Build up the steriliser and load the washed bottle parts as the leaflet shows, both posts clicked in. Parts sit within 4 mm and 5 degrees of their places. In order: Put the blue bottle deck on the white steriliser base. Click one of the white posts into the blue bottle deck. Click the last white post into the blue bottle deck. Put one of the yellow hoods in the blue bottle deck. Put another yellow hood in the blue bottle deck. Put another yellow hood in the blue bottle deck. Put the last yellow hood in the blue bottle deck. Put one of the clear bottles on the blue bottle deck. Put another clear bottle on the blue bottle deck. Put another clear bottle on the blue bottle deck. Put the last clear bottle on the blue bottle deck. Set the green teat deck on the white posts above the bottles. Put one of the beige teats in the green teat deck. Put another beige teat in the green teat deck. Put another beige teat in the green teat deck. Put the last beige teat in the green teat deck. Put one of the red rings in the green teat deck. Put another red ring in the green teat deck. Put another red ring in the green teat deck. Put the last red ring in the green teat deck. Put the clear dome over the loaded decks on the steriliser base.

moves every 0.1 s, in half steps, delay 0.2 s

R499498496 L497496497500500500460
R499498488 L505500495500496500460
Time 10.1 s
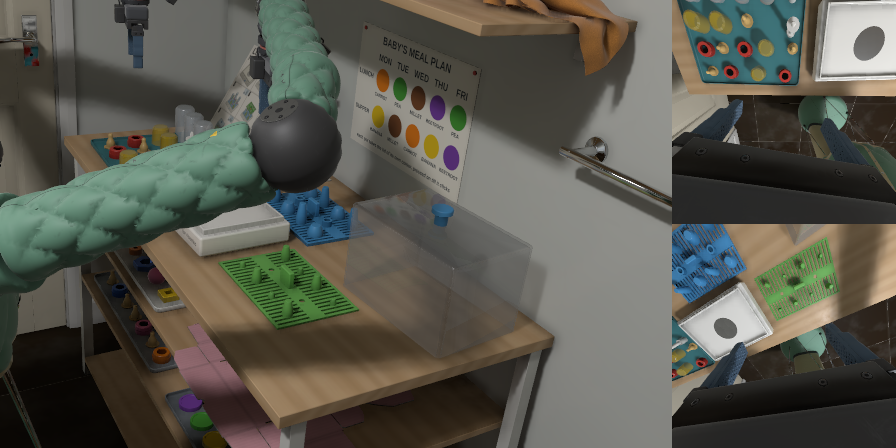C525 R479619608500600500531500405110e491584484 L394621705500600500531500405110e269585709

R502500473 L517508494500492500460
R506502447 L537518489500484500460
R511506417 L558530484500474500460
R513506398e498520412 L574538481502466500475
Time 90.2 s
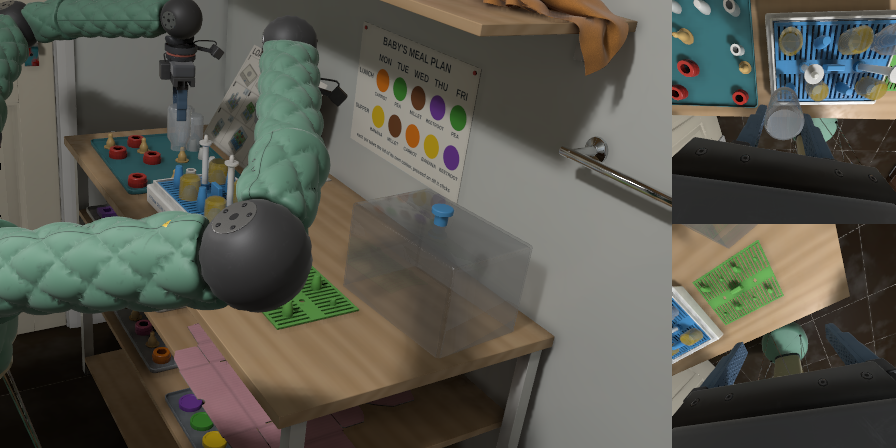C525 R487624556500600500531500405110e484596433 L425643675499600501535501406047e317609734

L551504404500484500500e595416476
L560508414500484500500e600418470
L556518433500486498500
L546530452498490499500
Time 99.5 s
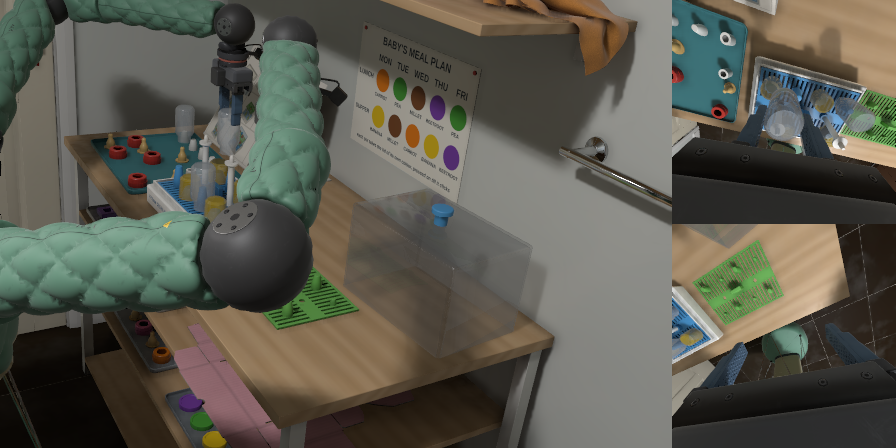C525 R487624556500600500531500405110e484596433 L453646681499600501554501416047e337594730

L503526485
L499512496
hold
hold
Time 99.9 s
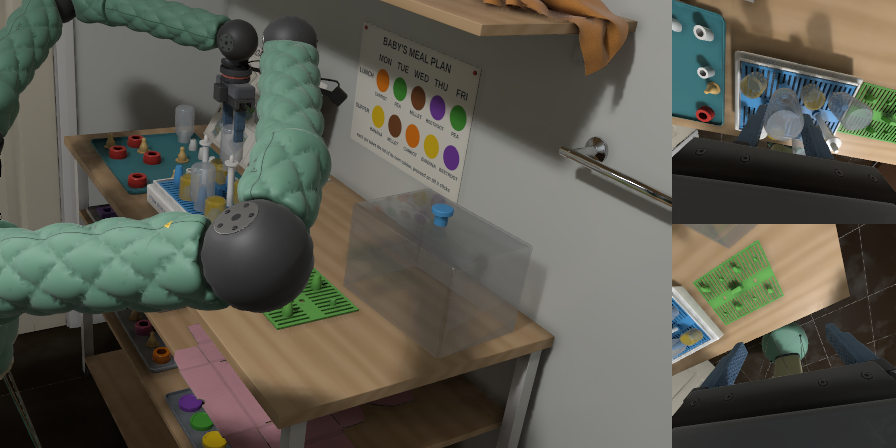C525 R486624556500600500531500405110e484596433 L455652676500600500551500414047e340594730

hold
L500508500
L500522502
L500534500
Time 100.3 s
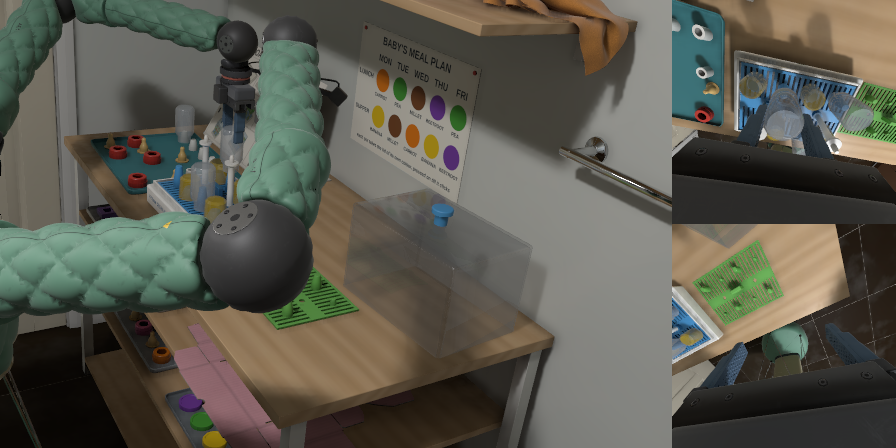C525 R487624556500600500531500405110e484596433 L455652676500600500551500414047e340594730

L500536498
L500538498e517514504
L497534497e517516504
L497524497
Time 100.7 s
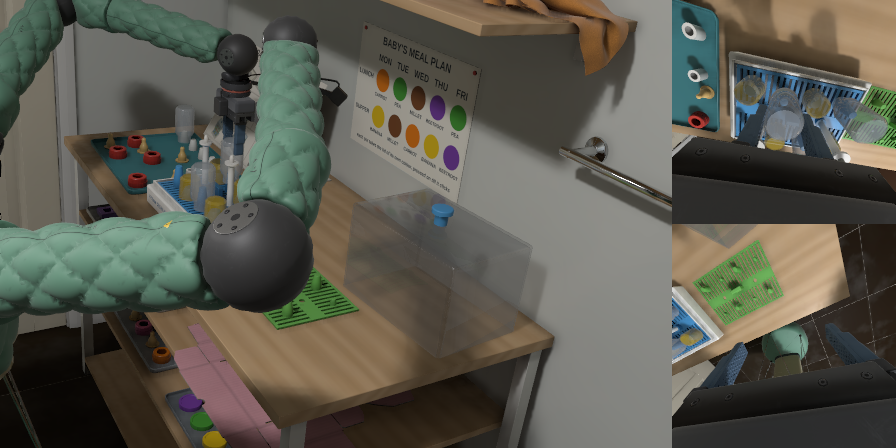C525 R487624556500600500531500405110e484596433 L455661677500600500551500414047e341597731

L500510498502502500516
hold
L499498496500500500500
L498496499
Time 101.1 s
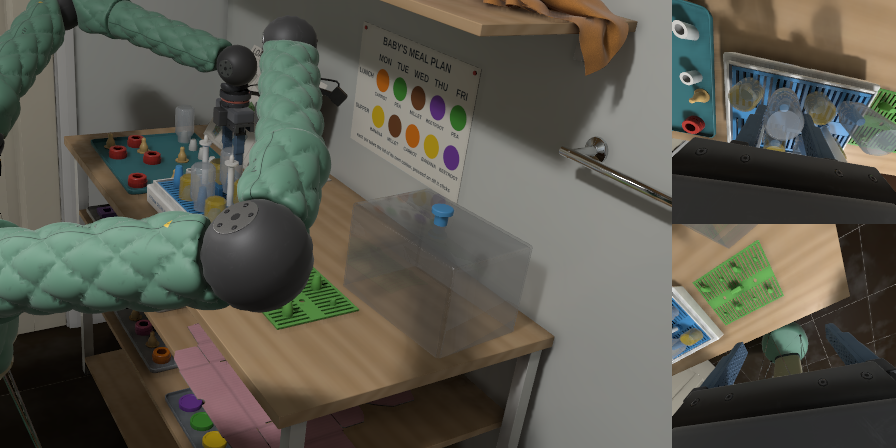C525 R487624556500600500531500405110e484596433 L455665677500600501551500414063e342598731

L498494499
L498480499
L500460498500500500506
L498434500
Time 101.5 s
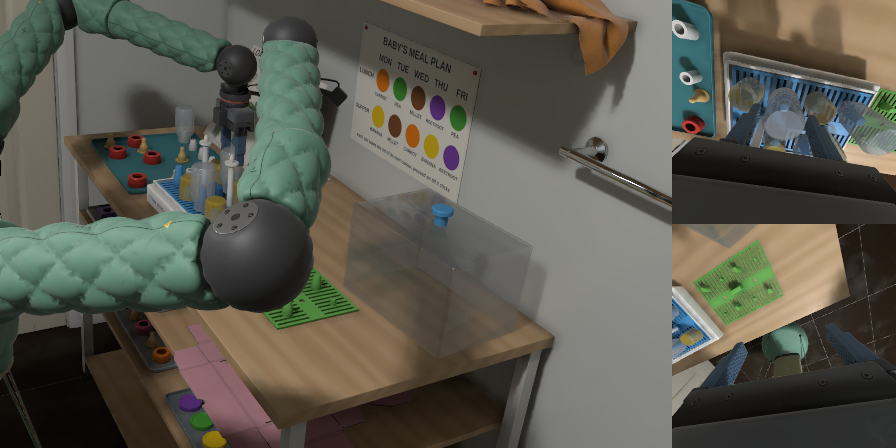C525 R487624556500600500531500405110e484596433 L455664677500600500551500414063e341598731

L494418510e496482493
L483432533e482504502
L473458560
L464484584
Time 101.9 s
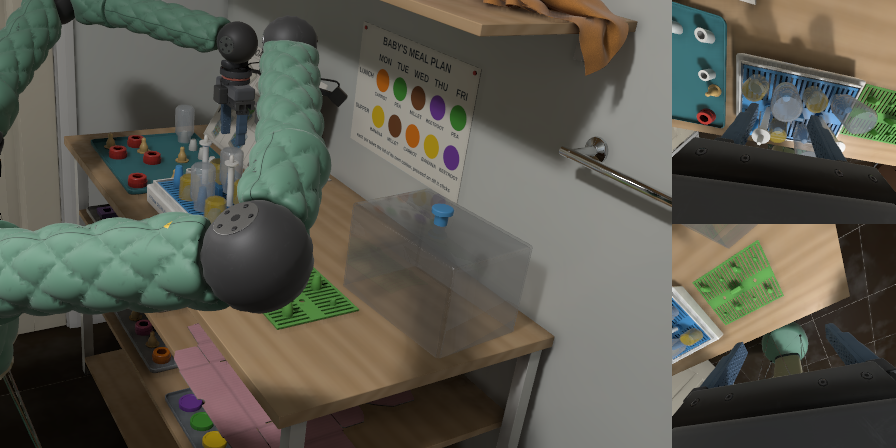C525 R487624556500600500531500405110e484596433 L454650680500600500551500414069e337596730

L459504596
L457514605e446560517
L458516602e452564515
L458518600
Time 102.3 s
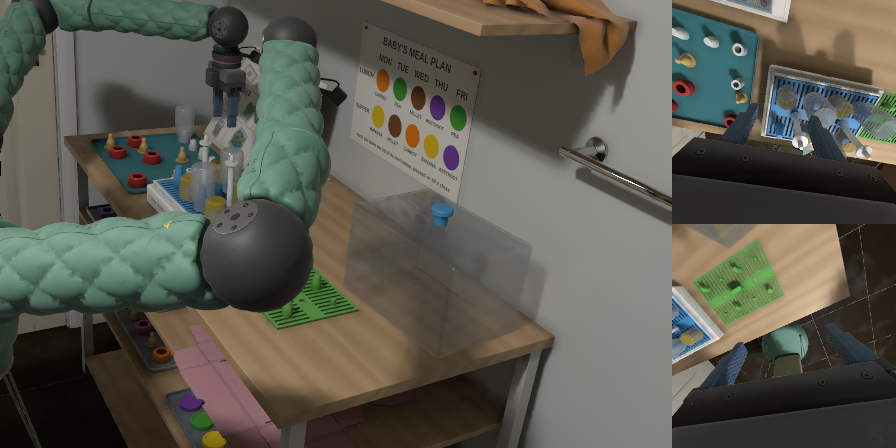C525 R486624556500600500531500405110e484596433 L446650701500600499551499414069e324607734

L456520603
L458520600
L458520600
L458520600
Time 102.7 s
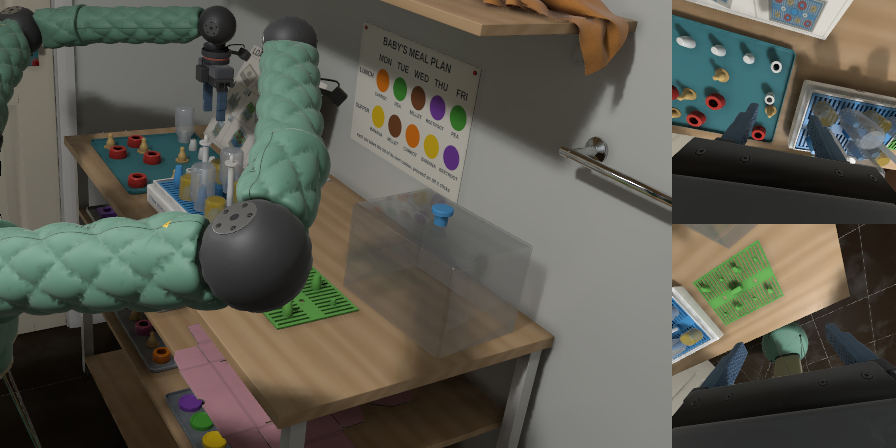C525 R487624556500600500531500405110e484596432 L437654723500600499551499414069e312620736

L458520602
L458520600
L458518600
L458518602
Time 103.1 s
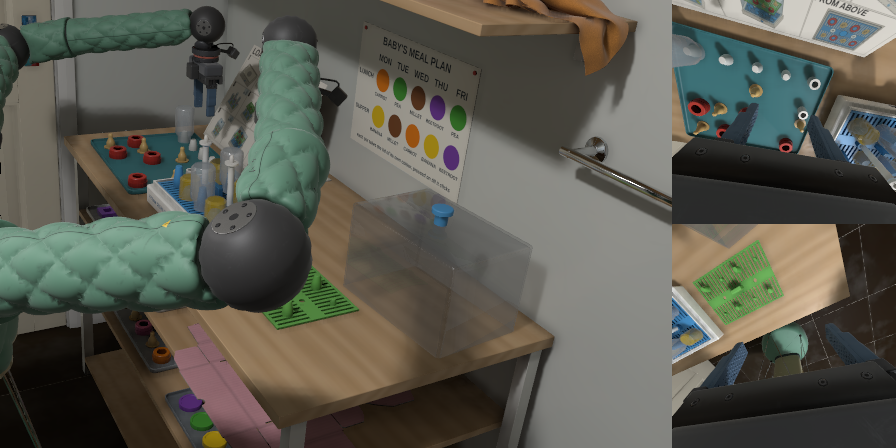C525 R486624556500600500531500405110e484597432 L428660745500600499551499414069e304631736

L458520602
L458520600
L456518601
L458518600
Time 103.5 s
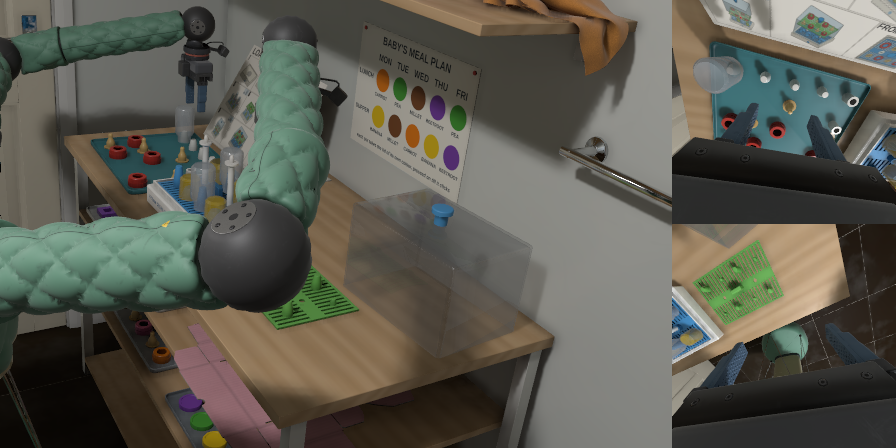C525 R487624556500600500531500405110e484597432 L419665767500600499551499414069e300638735

L461516589
L472512566
L483506541
L492500518
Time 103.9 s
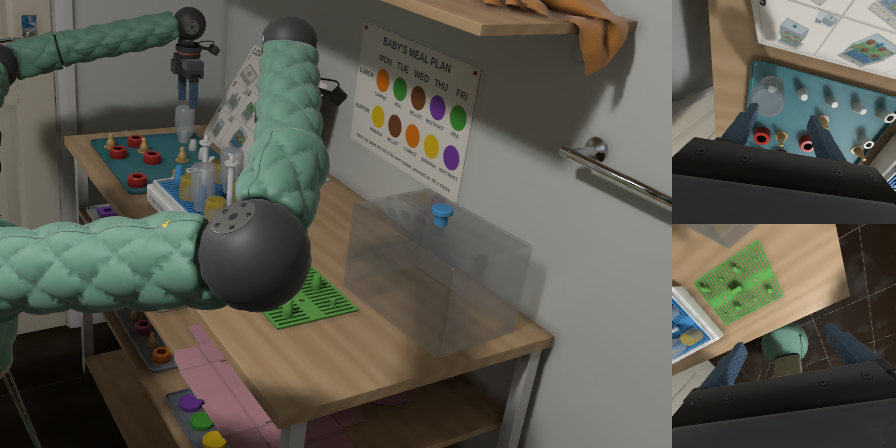C525 R486624556500600500531500405110e484597432 L411669786500600499551499414069e299641735

hold
hold
hold
L498510499
L498524499
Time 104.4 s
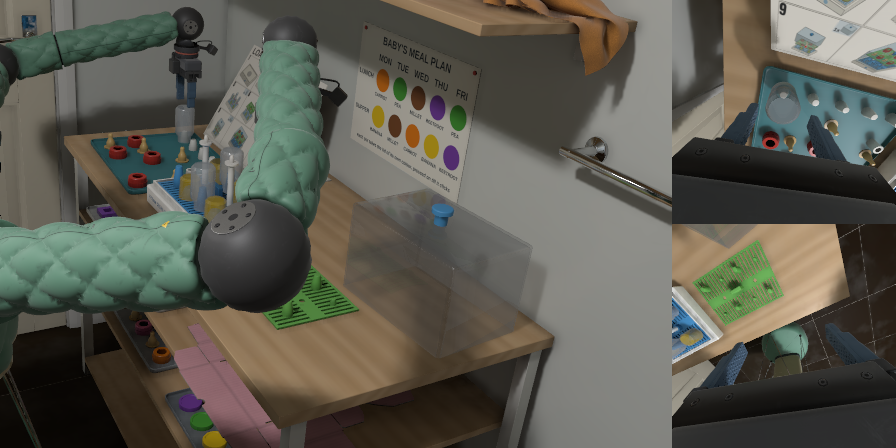C525 R487624556500600500531500405110e484597432 L410670789500600500551500414069e299641735

L498532499
L497532497
L497524497
L499512496
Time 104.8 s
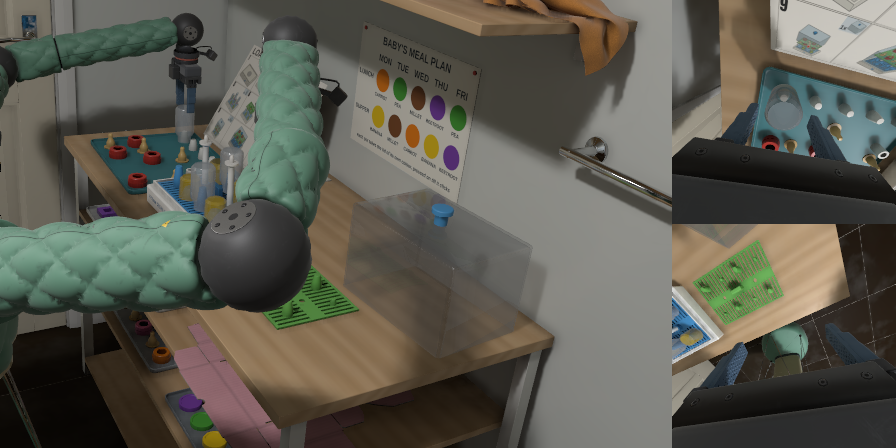C525 R487624556500600500531500405110e484597432 L410676789500600500551500414069e298643735

hold
hold
L498496499500500500460
L498496499500500500460
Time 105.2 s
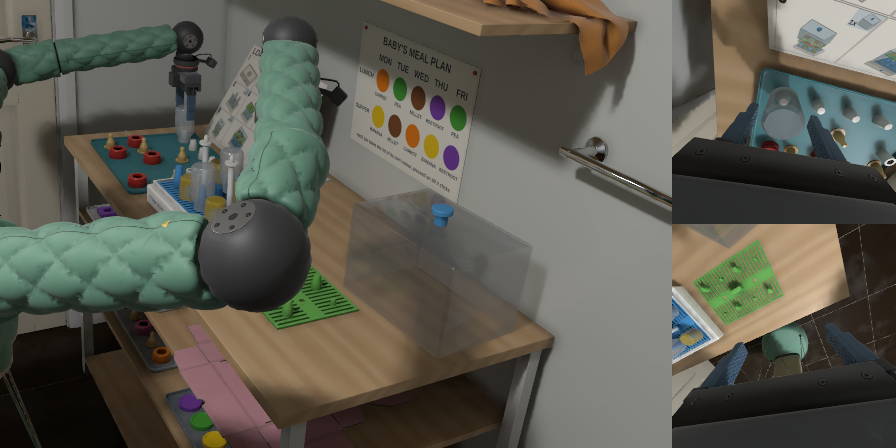C525 R487624556500600500531500405110e484597432 L410679789500600500551500414069e297644734

L498496499500500500460
L499494496500500500490
L499492496500500500490
L499478496500500500490
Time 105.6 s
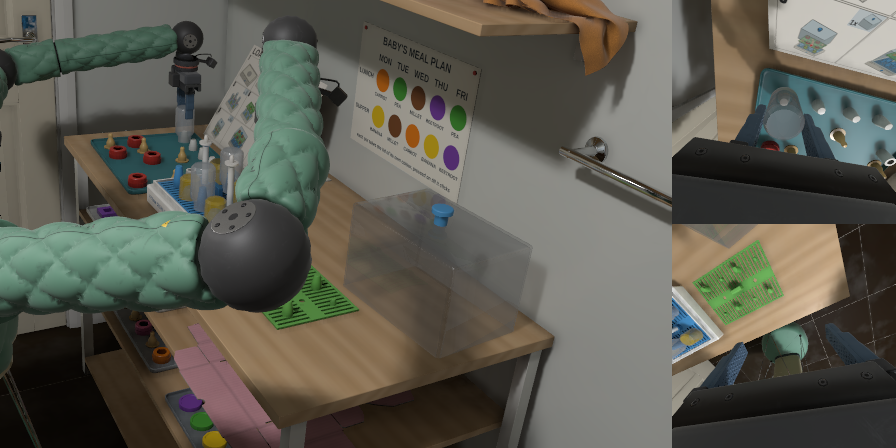C525 R487624556500600500531500405110e484597432 L410679789500600500551500414048e297643734

L497460497502500500490
L499432494
L499410488500500500500
L504412466
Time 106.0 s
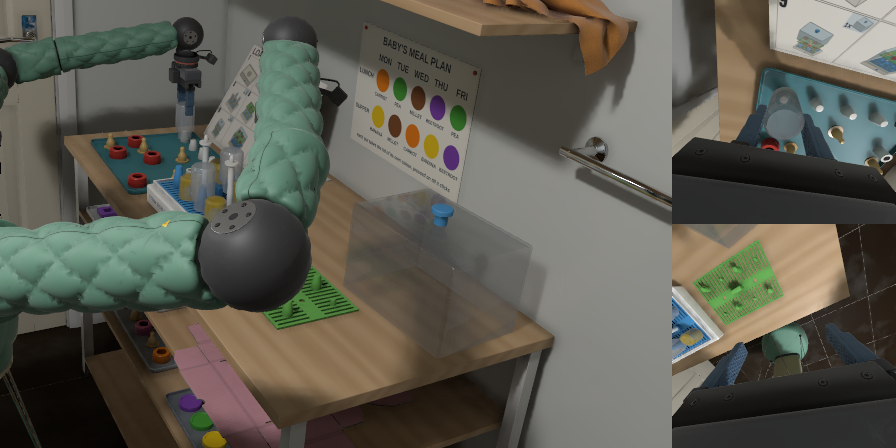C525 R487624556500600500531500405110e484597432 L410674789500600500551500414048e298642735

L506434439
L509458414
L512474394
L513482388
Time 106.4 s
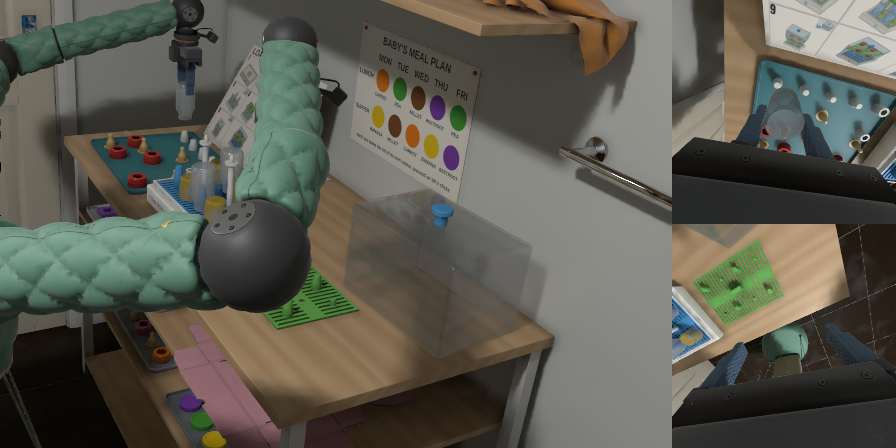C525 R487624556500600500531500405110e484597432 L411658780500600501551501414048e298640735

L511482382
L512482384
L513482382
L514482386
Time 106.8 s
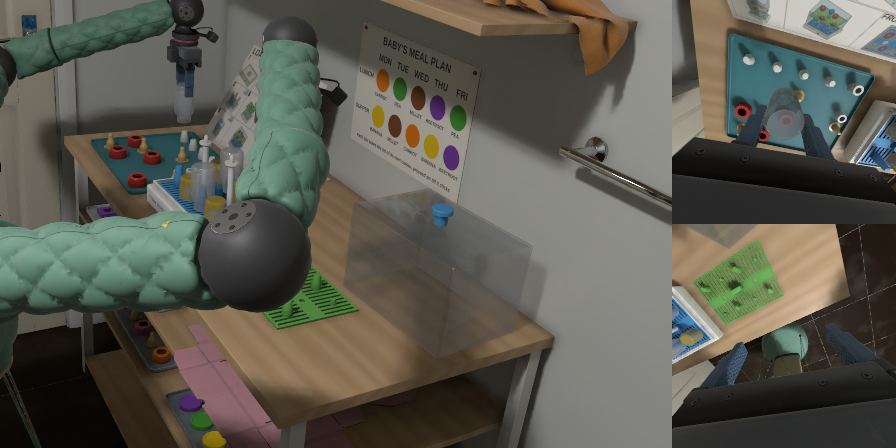C525 R487624556500600500531500405110e484597432 L414654756500600501551501414048e297642734

L514482384
Re506504509 L514482386e517468504
L514482384e521464503
L516482367
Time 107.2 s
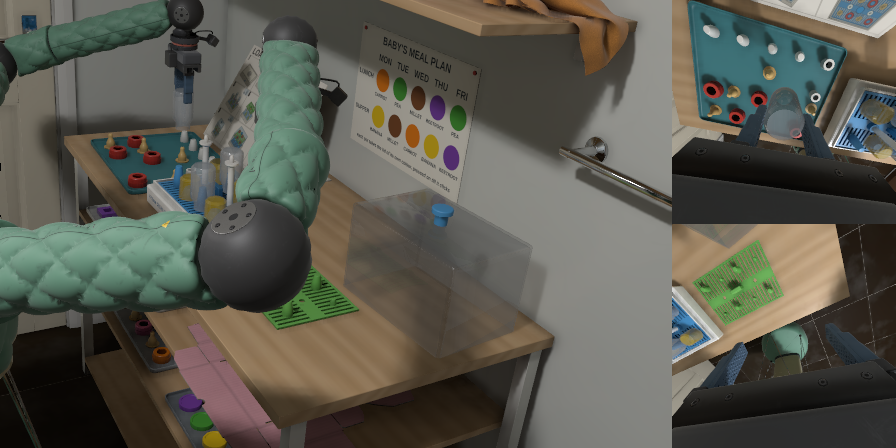C525 R487624556500600500531500405110e484597432 L417651736500600501551501414048e298639735

L517480371
L514480384
L512482386
L514484384
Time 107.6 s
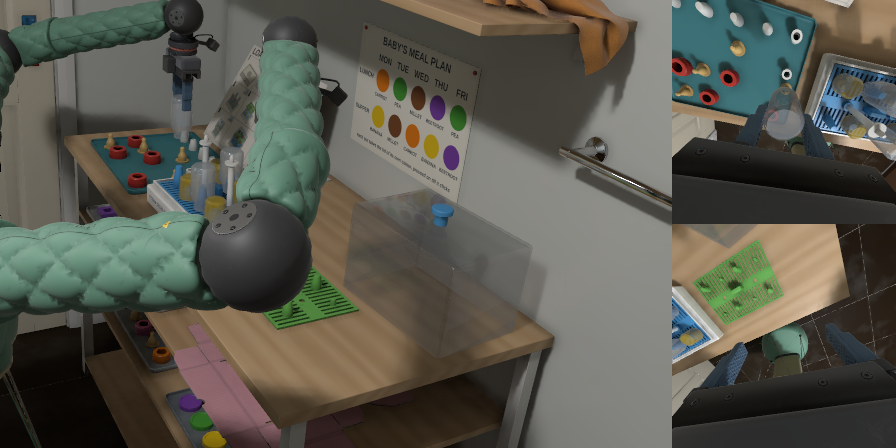C525 R487624556500600500531500405110e484597433 L421648708500600501551501414048e304628735

L513490388e547436497
L511506405e543454498
L508524428
L505530458
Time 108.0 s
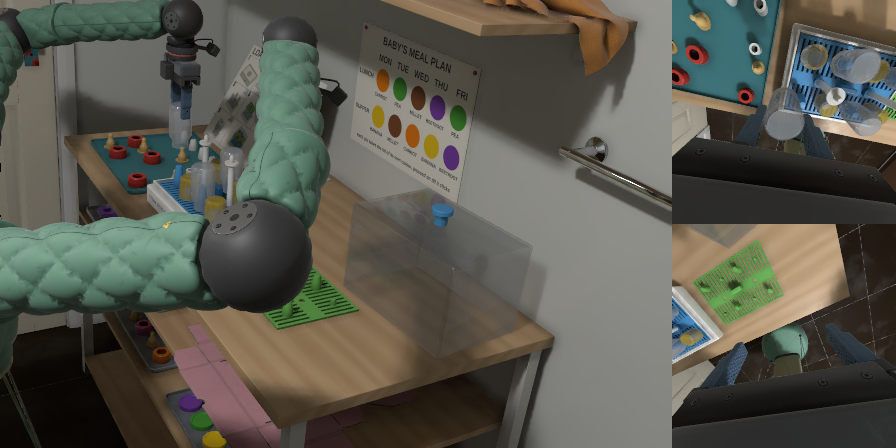C525 R487624556500600500531500405110e484597433 L424646684500600501551501414048e313616735

L502528481
L499514494
L499502496
hold
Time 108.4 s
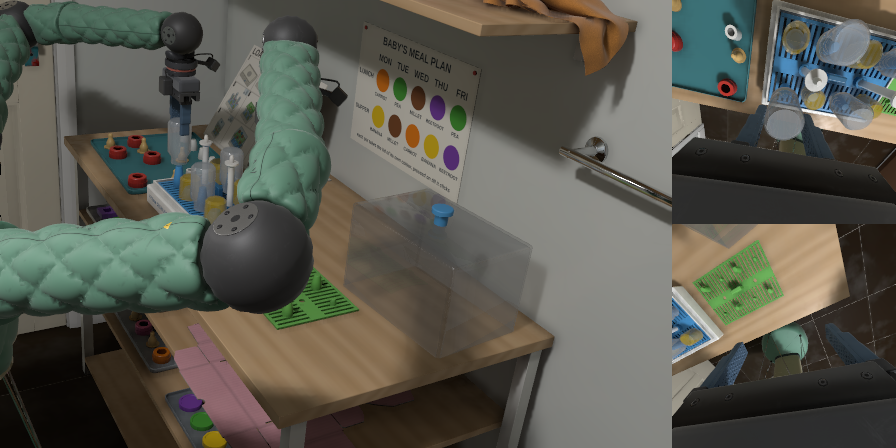C525 R487624556500600500531500405110e484597433 L425652677500600500551500414048e315615735

hold
L500508498
L498522499
L498532499
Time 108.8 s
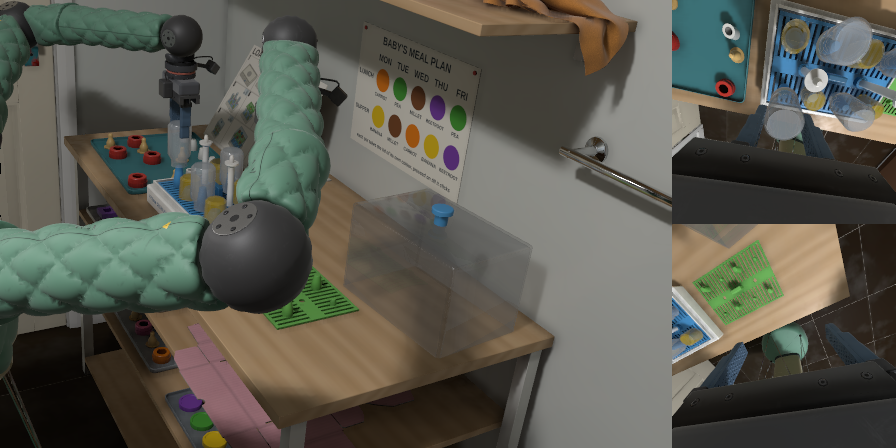C525 R487624556500600500531500405110e484597433 L425652677500600500551500414048e315615735

L498538499
L498538499
L497534497
L499522496
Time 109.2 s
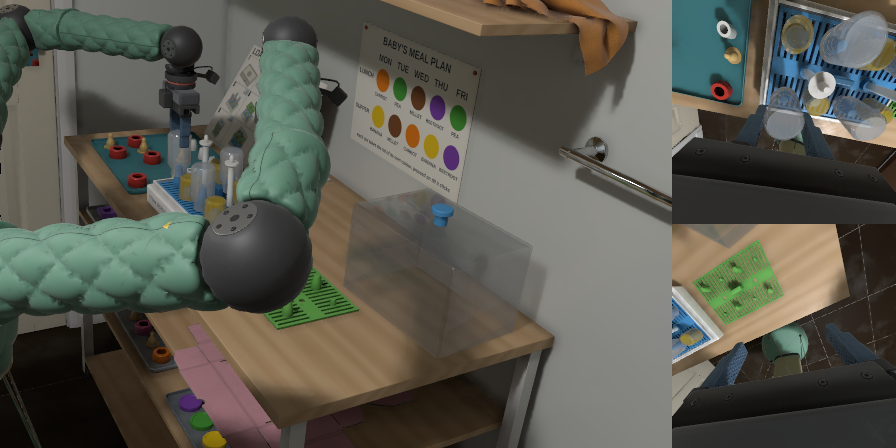C525 R486624556500600500531500405110e484597433 L425659677500600500551500414048e314617735

L500510498500500500515
L500502498
hold
hold
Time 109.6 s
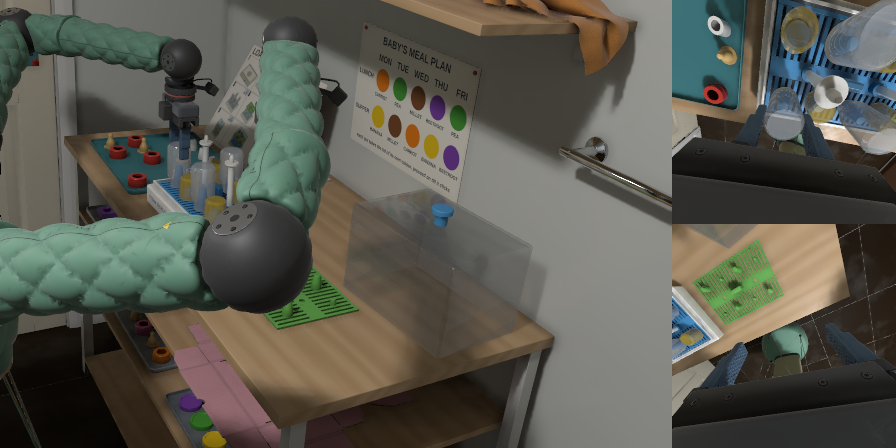C525 R487624556500600500531500405110e484597433 L425665677500600500551500414048e314618735

L498494499
L498480499
L500462498
L498436500e510480498
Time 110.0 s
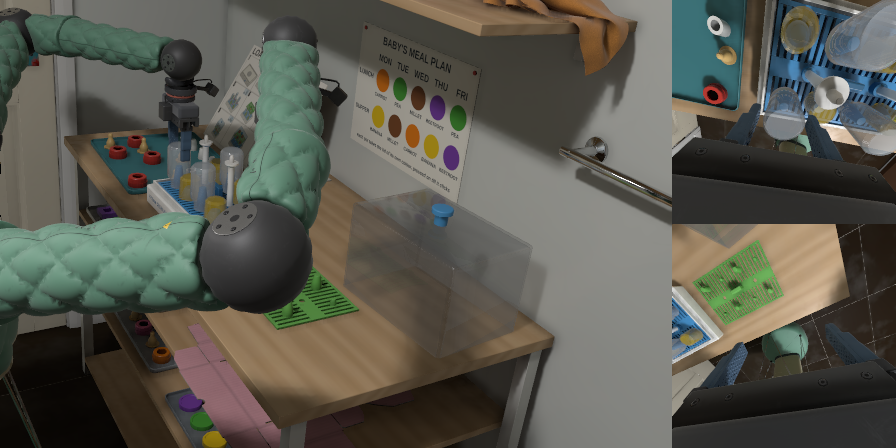C525 R487624556500600500531500405110e484597433 L425665677500600500551500414063e314619735

L496420507500500500469e509480496
L492434527e494496499
L488458552e482520502
L480492574
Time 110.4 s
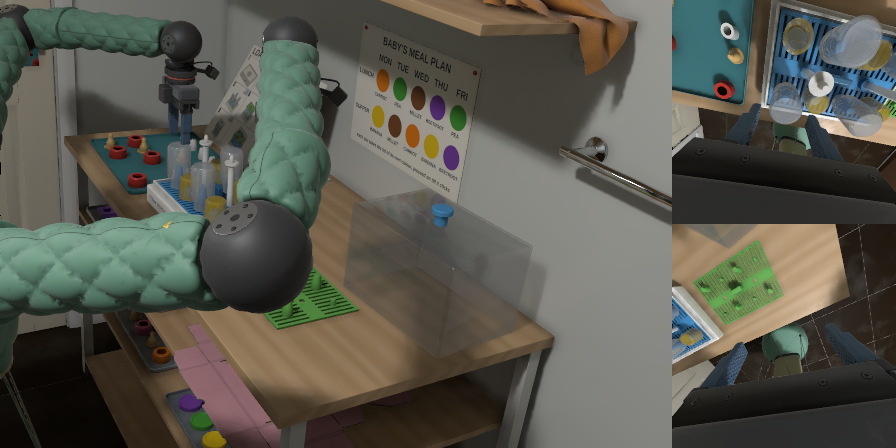C525 R487624556500600500531500405110e484597433 L424651679500600500551500414052e313616735

L479522587
L481552576502500500500
L485574559
L488590544
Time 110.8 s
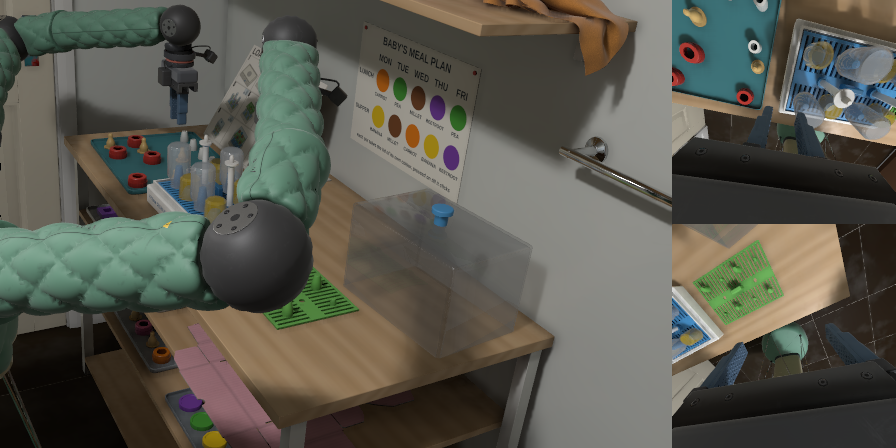C525 R486624556500600500531500405110e484597433 L421652695500600499551499414032e304629735

L488596538
L490594535
L491588533
L493562522
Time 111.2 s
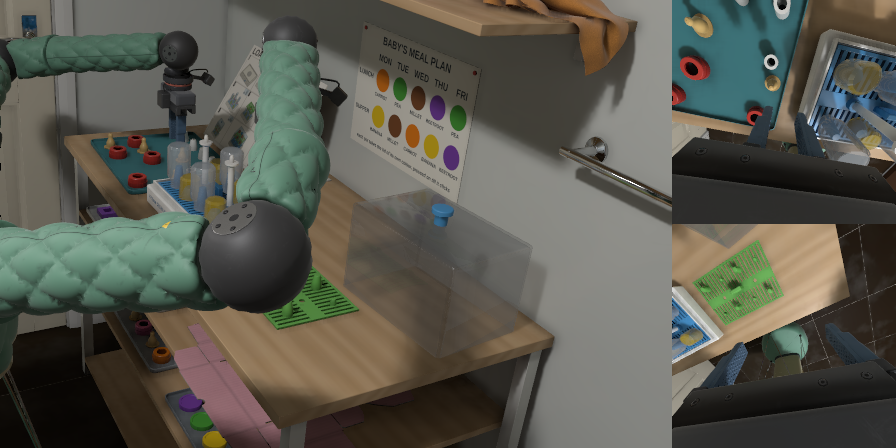C525 R487624556500600500531500405110e484597433 L419672705500600500551500414032e298643734

L495538514
L497514505
hold
hold
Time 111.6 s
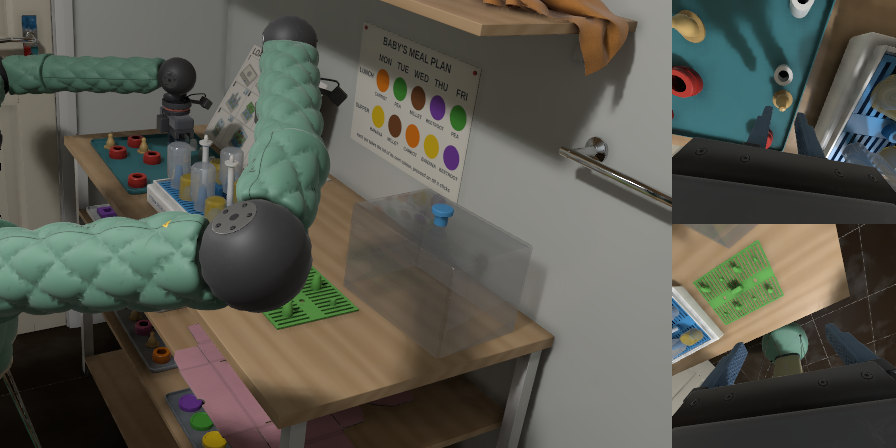C525 R486624556500600500531500405110e484597433 L418684710500600500551500414032e295647734

hold
R499506504500506500500
R500516510500512500460
R503532520500520500460
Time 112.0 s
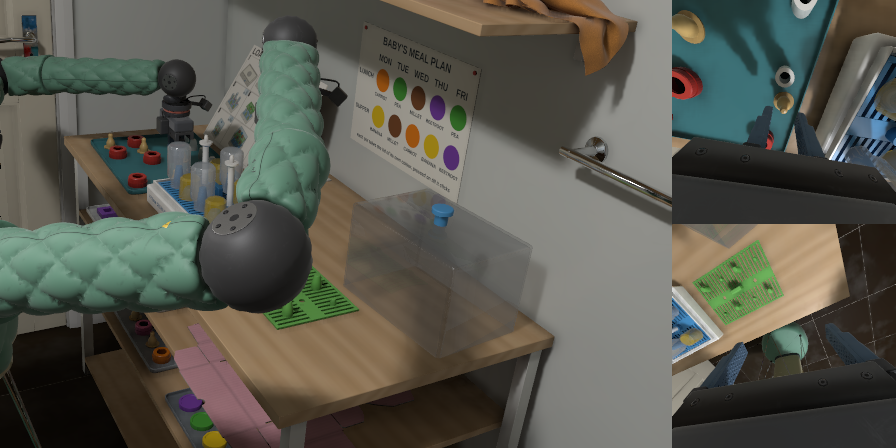C525 R487625556500600500529500404110e484597433 L417685710500600500551500414032e295648734

R504546528500530500460
R506554534500536500460e516504533
R504558536502538500460
R504556536502538500470
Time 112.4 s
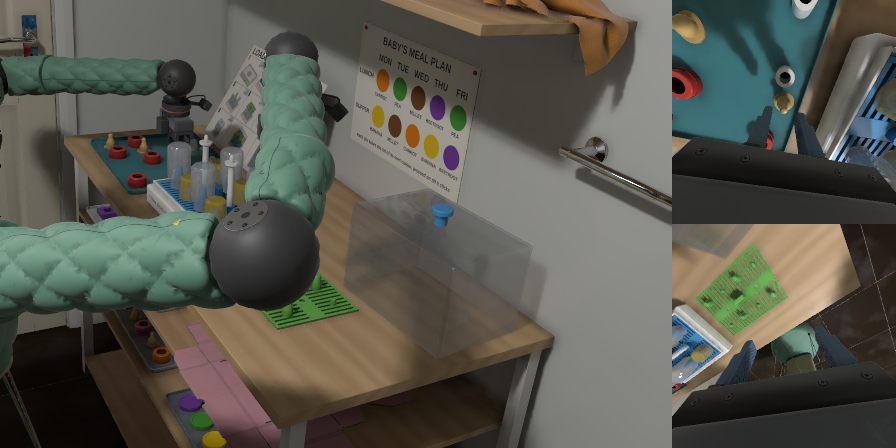C525 R488634563500600499509500400064e487598438 L417685710500600500551500414032e295648734

R504558536500538500500 L499496496
R505558538500538500500
R505560538502538500500e518510543
R505558538502536500500
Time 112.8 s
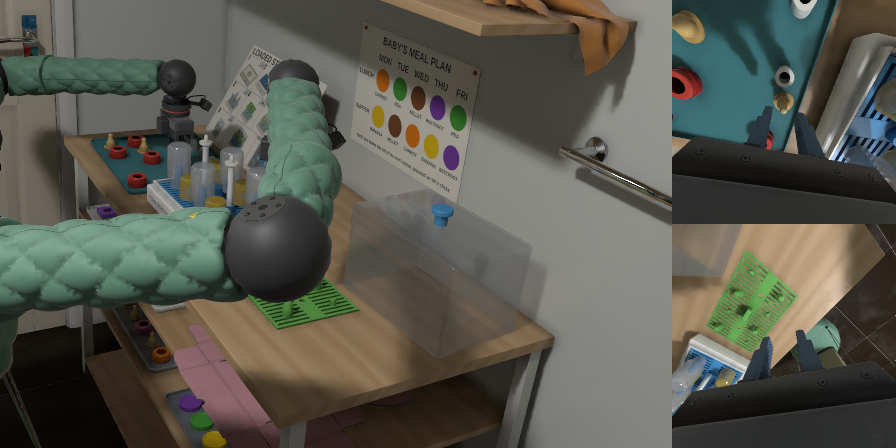C525 R489647571500600500480499402034e491600445 L418685710500600500551500414032e295647734

R504554536501536498500
R504558536500538498500
R507560537500540500500
R505558538502538500500
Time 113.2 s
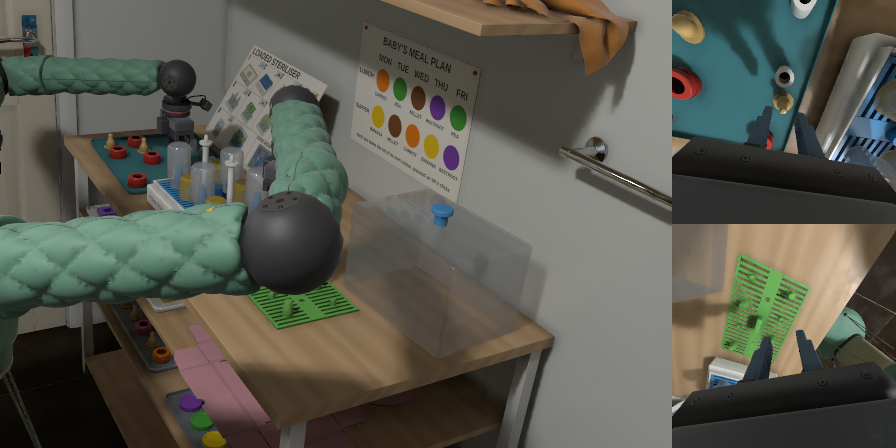C525 R490660580500600500454500411034e494602453 L417685710500600500551500414032e295648734

R505558538502538500500e516516550
R505558538500538500500
R507556537500538500500
R504554536502536500500
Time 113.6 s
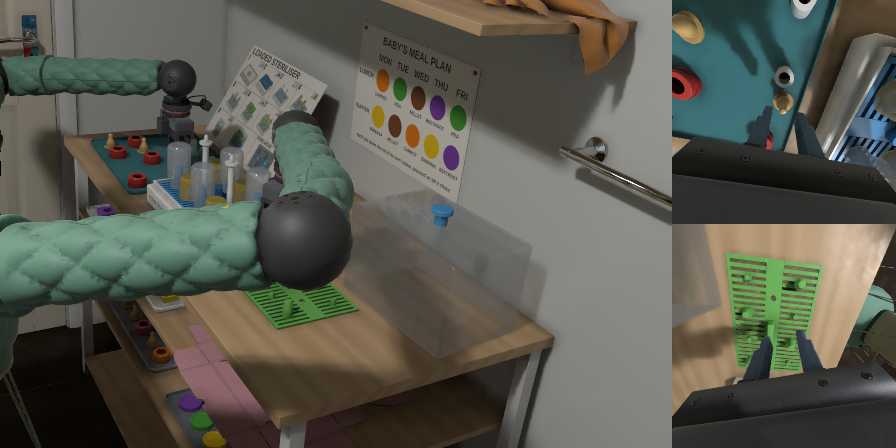C525 R492672587500600500433500426034e496605460 L418685710500600500551500414032e295648734

R503550530502532500500
R501536522501522498500
R501520512500514498500
R499506504500508500500
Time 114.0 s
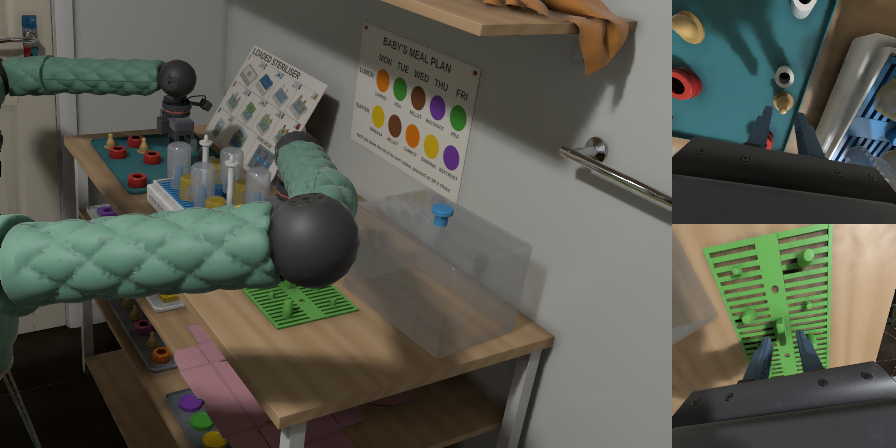C525 R493685596500600500416500446034e499609471 L418685710500600500551500414032e295648734

R500500500
R500498498502500500500
R499498496
R499500496
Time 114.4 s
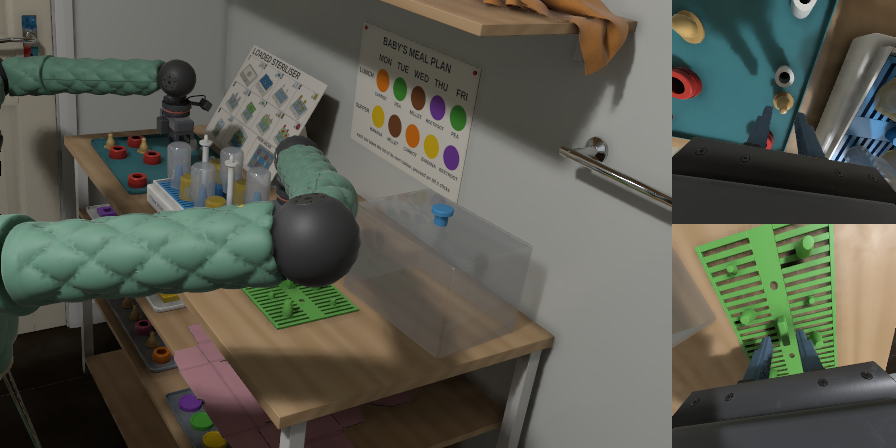C525 R493686596500600500414500449034e500610472 L417685710500600500551500414032e295648734

R500510498
R500526498500502500500e505512513
R500538498
R497540497
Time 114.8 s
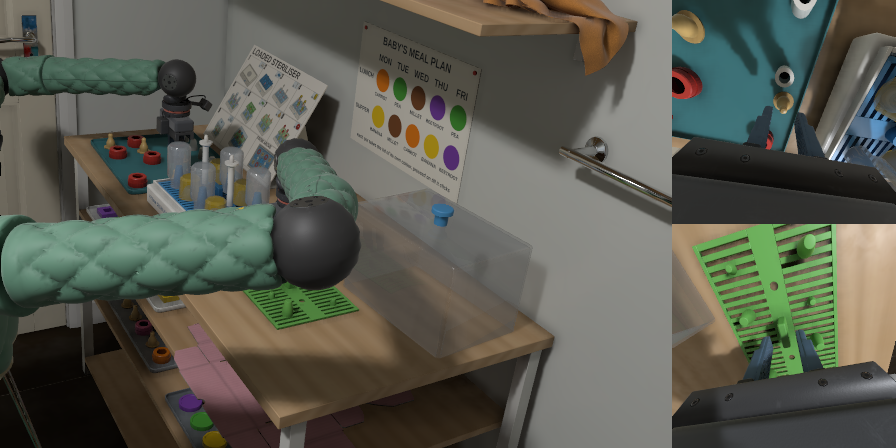C525 R493689596500600500414500450034e500611472 L417685710500600500551500414032e295648734

R497530497
R500514498
R500504498
hold
